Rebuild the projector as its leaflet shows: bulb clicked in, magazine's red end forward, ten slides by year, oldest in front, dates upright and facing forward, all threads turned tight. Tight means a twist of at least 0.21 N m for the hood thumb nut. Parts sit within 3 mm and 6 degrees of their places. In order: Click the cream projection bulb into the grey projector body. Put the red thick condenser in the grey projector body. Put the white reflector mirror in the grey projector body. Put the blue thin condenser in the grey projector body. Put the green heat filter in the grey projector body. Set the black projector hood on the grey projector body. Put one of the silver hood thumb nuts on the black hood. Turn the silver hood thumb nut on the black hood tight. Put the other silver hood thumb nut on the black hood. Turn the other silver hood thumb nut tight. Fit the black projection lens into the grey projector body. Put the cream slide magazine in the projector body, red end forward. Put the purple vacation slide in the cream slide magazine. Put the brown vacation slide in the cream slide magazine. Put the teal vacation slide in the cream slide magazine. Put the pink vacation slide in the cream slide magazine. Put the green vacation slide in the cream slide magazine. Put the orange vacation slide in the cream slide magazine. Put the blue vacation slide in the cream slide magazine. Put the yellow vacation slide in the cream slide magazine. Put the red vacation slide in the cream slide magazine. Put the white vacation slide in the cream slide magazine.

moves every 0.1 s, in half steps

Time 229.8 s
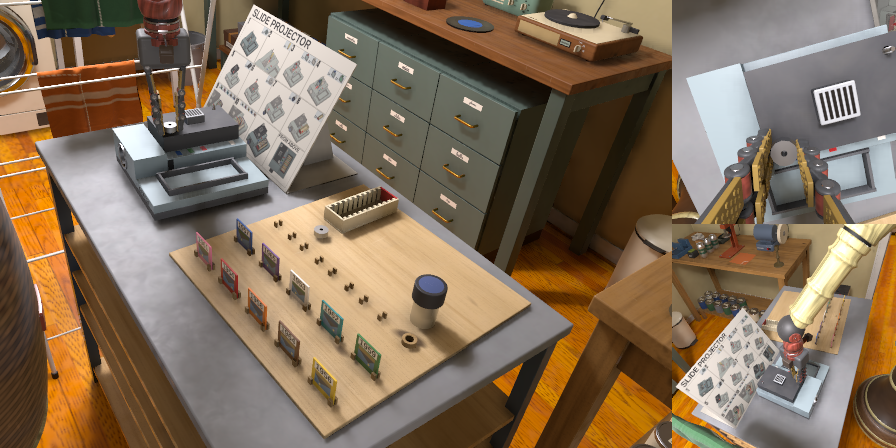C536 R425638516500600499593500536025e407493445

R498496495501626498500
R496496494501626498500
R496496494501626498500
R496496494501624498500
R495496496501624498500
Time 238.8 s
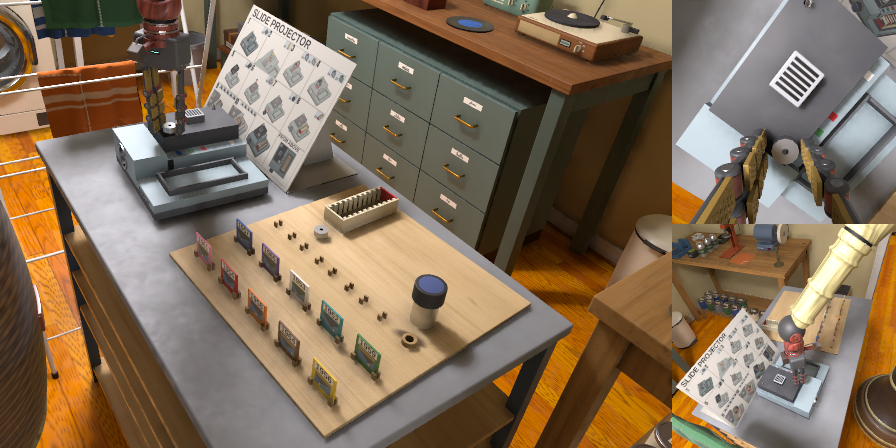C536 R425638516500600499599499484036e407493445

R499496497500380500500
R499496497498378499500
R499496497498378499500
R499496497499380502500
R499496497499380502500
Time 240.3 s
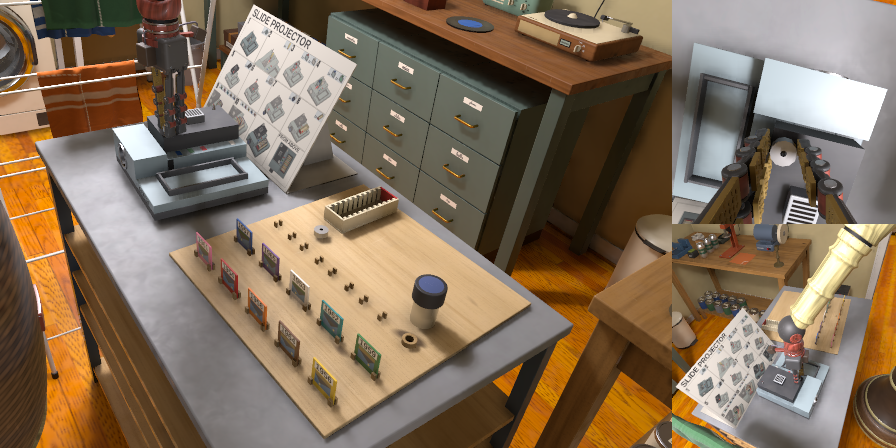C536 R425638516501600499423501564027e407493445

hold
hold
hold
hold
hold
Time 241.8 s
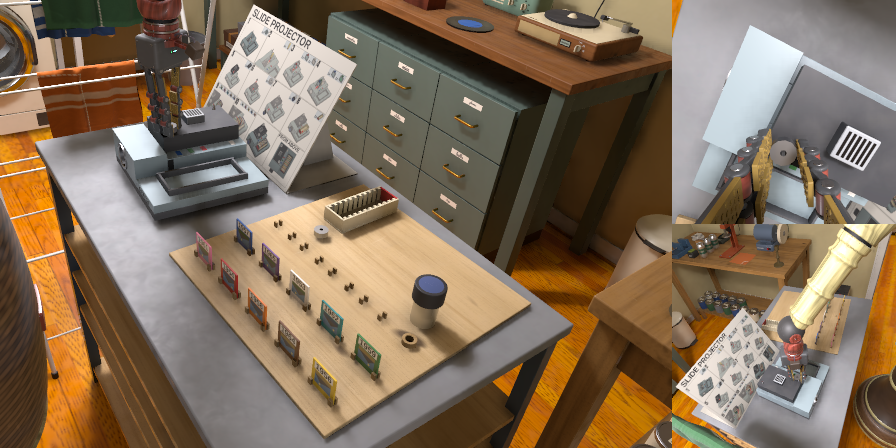C536 R425638516501600499547500588025e407493445

R498496495502616501500
R498496495502616501500
R496496494501616498500
R496496494501616498500
R495496496501616498500
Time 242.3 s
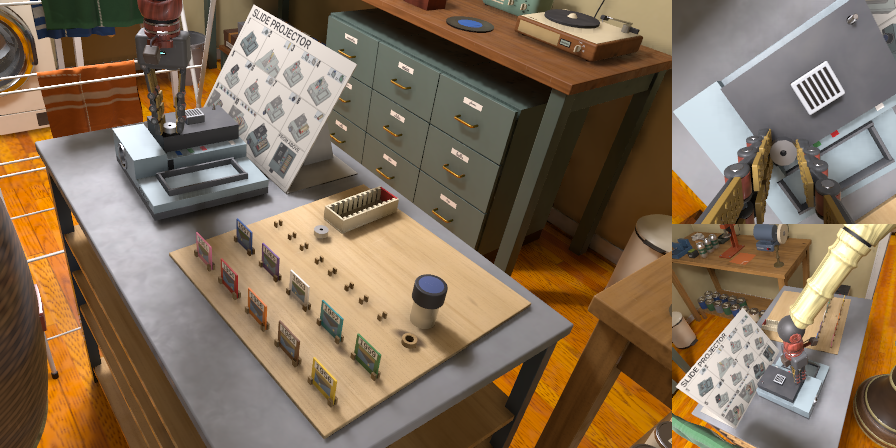C536 R425639516501600499600499494025e407493445

R495496496500616500500
R495496496500616500500
R495494496501616498500
R495494496501616498500
R495494496500616500500
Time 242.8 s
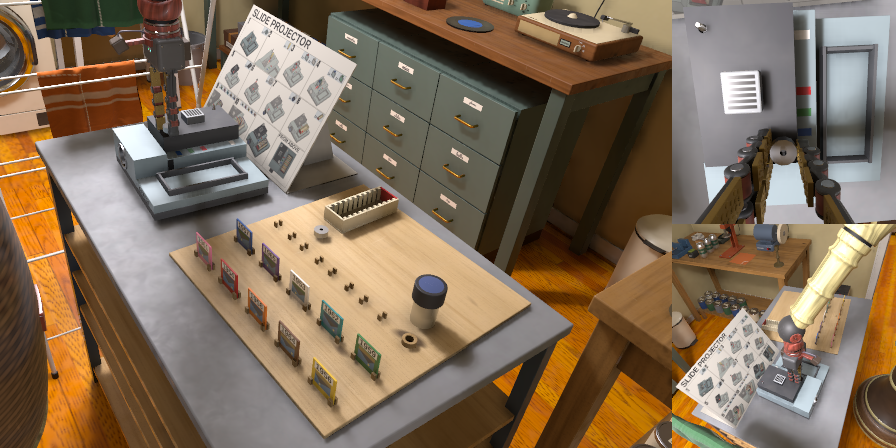C536 R425639516501600499546499411025e407493445

R495496497502616501500
R495496497502616501500
R496496498503616499500
R496494498500610500500
R496494498500572500500
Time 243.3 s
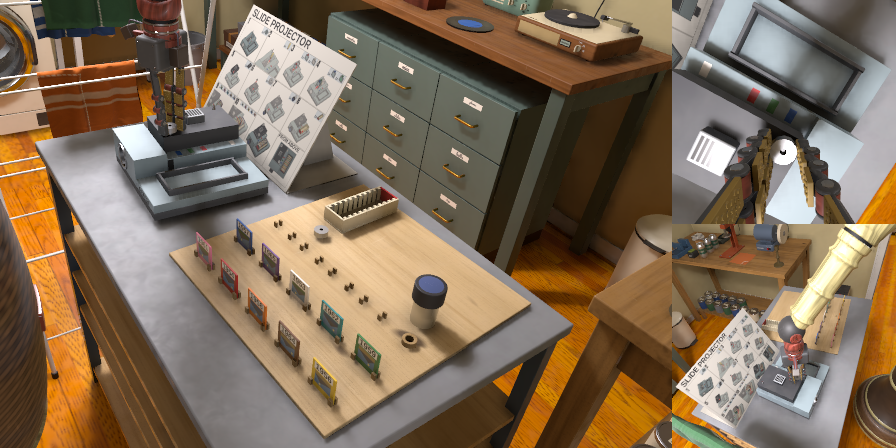C536 R425639516501600499458499409025e407493445

hold
hold
hold
R499494497502542501500
R499496497502576501500
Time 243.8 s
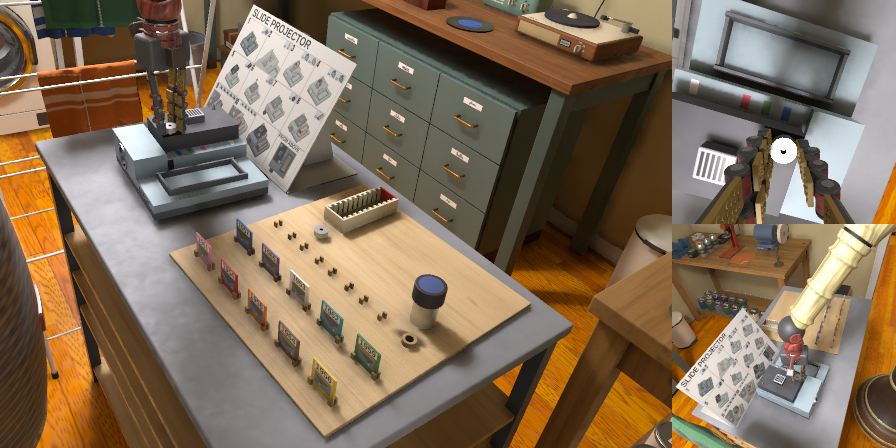C536 R424639517500600499433500426025e407493445

R500496496500562500500
R499496493498528499500
hold
R499496497500498500500
hold
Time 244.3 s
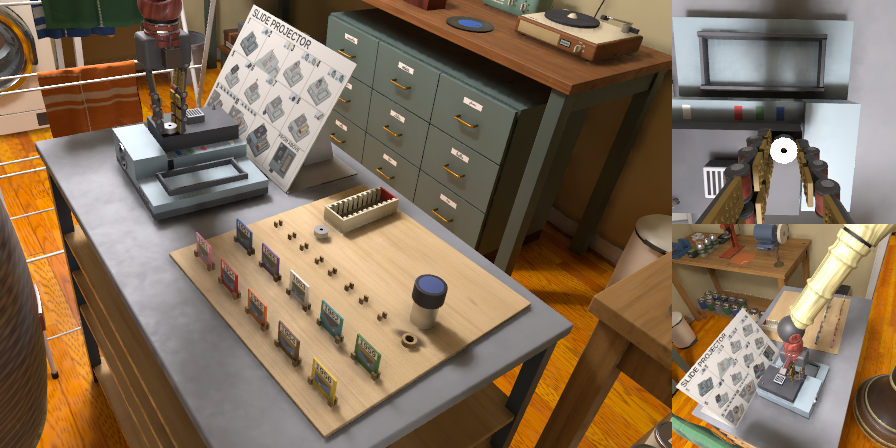C536 R425639517500600499420500439025e407493445

hold
hold
hold
R500496496500500500515
hold
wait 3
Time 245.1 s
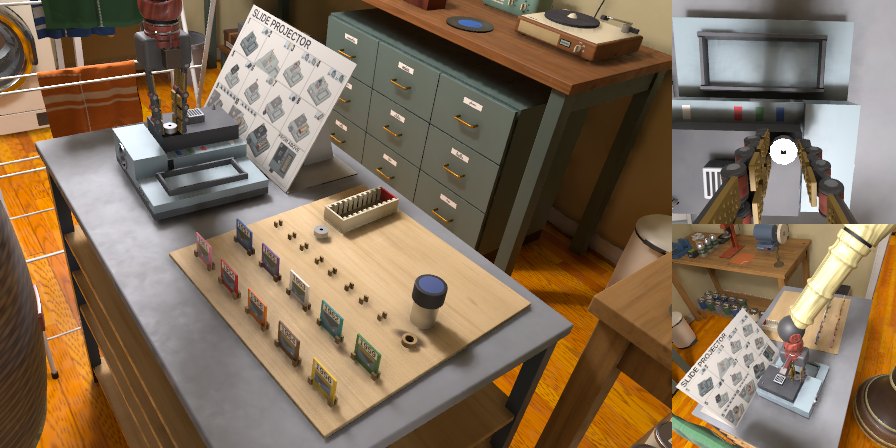C536 R425639516500600499420500439033e407493445

hold
R498492499
R499472497
R508452493500494500500
R542460474502470501500
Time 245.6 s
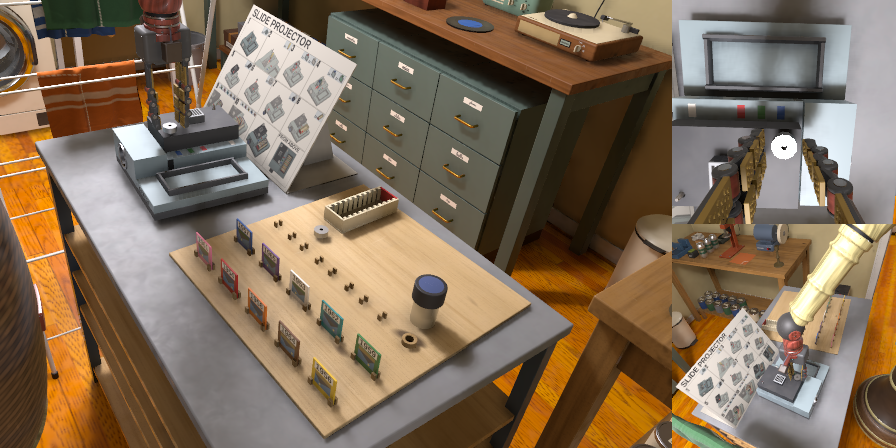C536 R425634516500600499421500438040e407490444

R576486453502446501500
R601510438500432500500
R608518439500426500500
R605524435498424499500
R605522435500424500500
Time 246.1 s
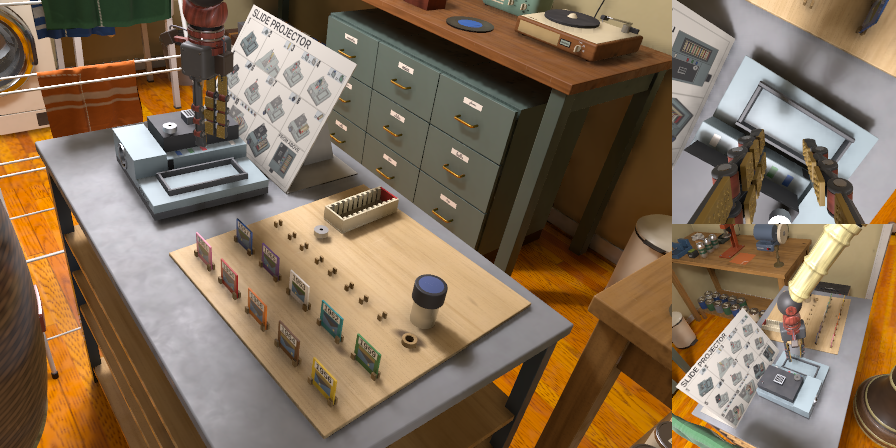C536 R449636503499600500468500405040e421489437

R605520435501424498500
R607520436501424498500
R607520436499424497500
R607520436499426497500
R605522435501426498500
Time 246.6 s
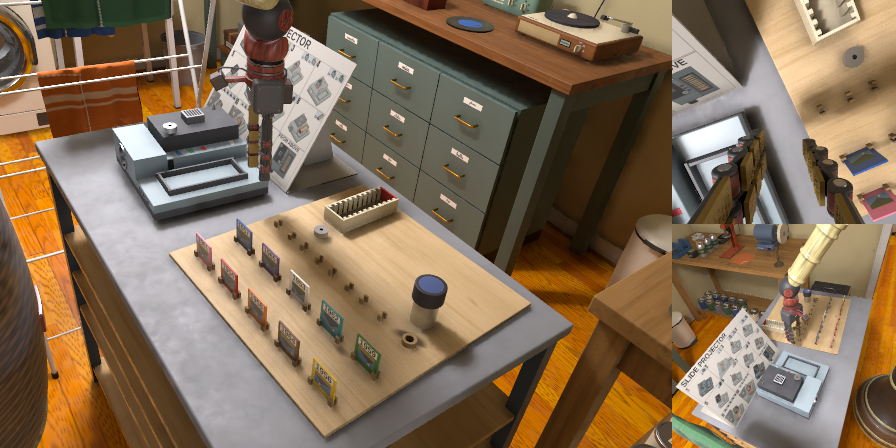C536 R477643487499600500534500406040e438494430

R605520440501426498500
R597518443501432498500
R585516448501438498500
R566516456499448497500
R551518469499460497500
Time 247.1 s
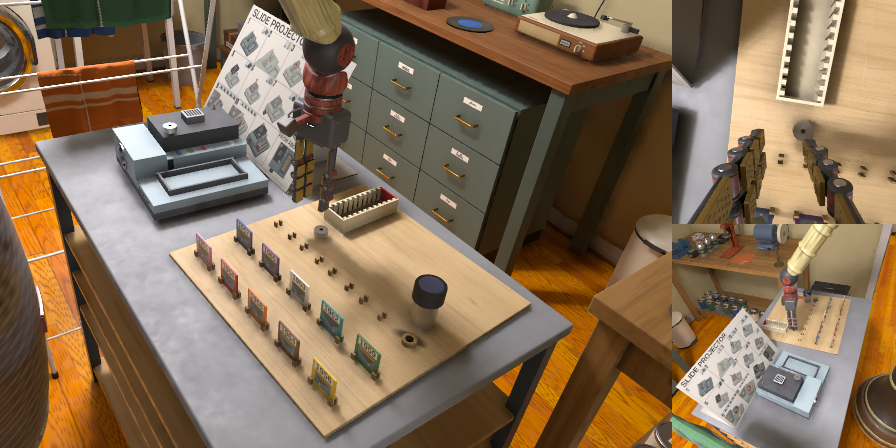C536 R501648474499600500580501440040e453500423

R527520482499478497500
R512520490501492498500
hold
R499500497
hold
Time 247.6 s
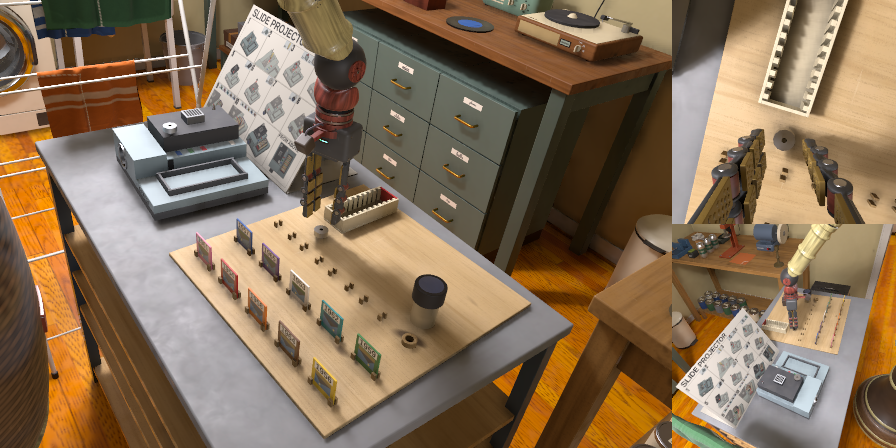C536 R505653472500600500586501449040e455504422

hold
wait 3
R498498499
hold
hold
hold
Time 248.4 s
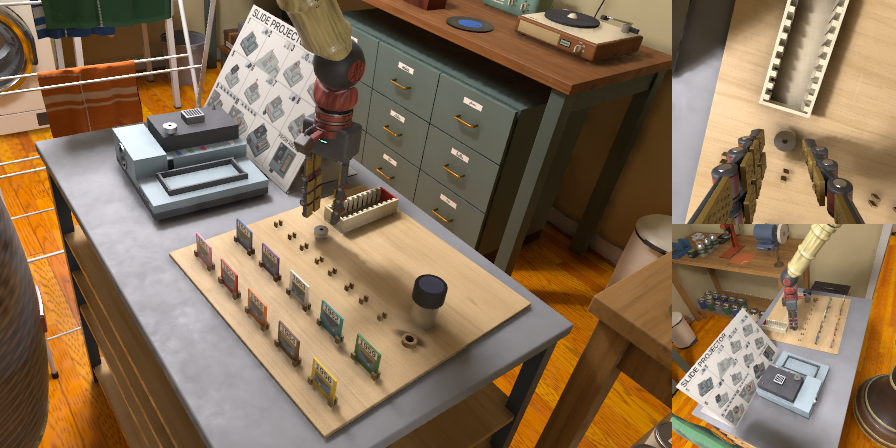C536 R505653472500600500586500449040e455505422

R498508495
R498522495500502500500
R498532495
R500530496
R500526496
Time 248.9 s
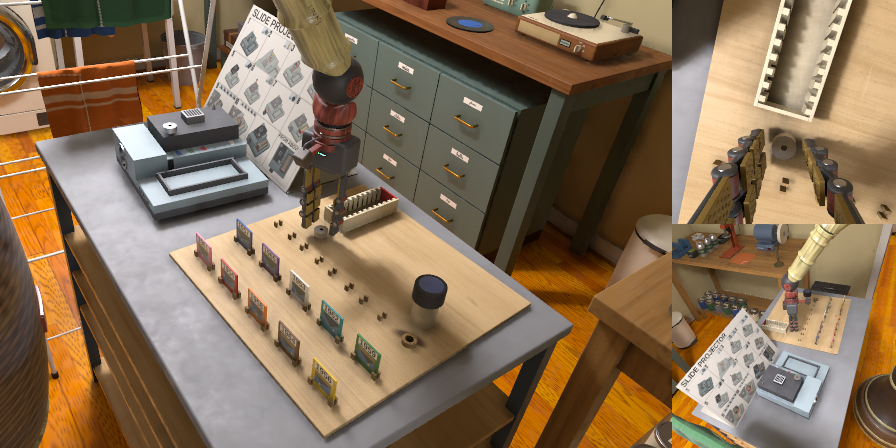C536 R505660472499600500585501448040e456509423

R498520495
R499508497
hold
hold
R498496499501500498474
hold
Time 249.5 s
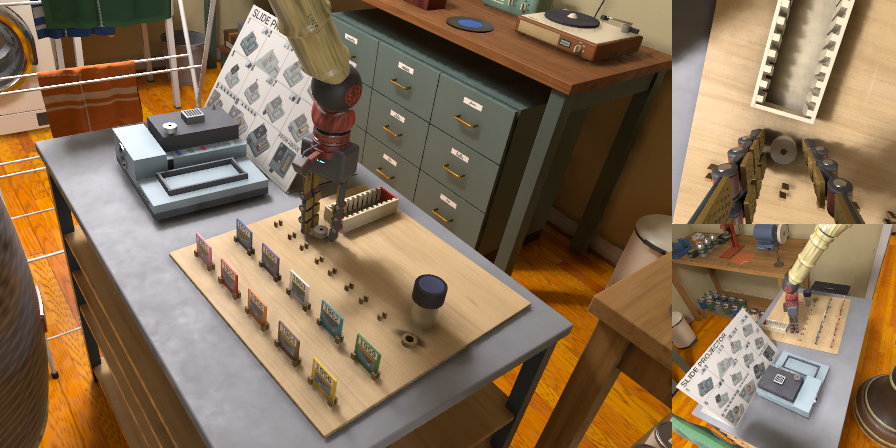C536 R505662472500600500585500448040e457512424

R499496497500500500500
hold
hold
hold
hold
